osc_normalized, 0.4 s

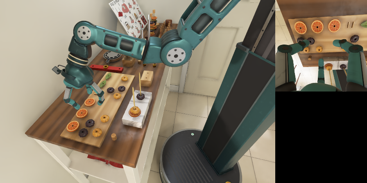R 543 -155 947, -1 0 -100, -94 -35 0, 76, tips 0 -46 152, 40 23 152, -40 23 152. Base. Camera 478 296 1356, -20 -70 -69, -94 34 -7

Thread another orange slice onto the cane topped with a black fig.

[0.244, -0.116, -0.185, 0.004, 0.001, 0.081, -0.03, 0.000, 0.000, 0.000, 0.000, 0.000, 0.000, 0.000, 0.000, 0.000, 0.000, 0.000, 0.000]
